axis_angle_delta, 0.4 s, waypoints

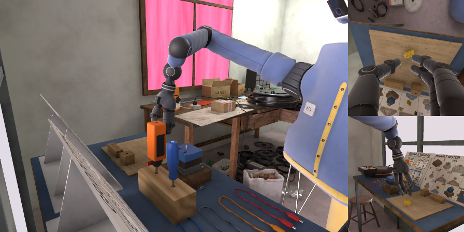R 692 -259 90, 23 -3 -97, -57 81 -16, 26, tips 0 -25 177, 15 23 178, -15 23 178. Base. Camera 686 665 401, -6 -96 -26, -100 7 0

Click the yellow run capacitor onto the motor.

position: 0.2 0.0 -0.3; rotation: -0.20 0.17 0.96 39.8; gripper: 2.6; thumb: 0.0 0.0 0.0; index: 0.0 0.0 0.0; middle: 0.0 0.0 0.0
base: 0.0 0.0 0.0
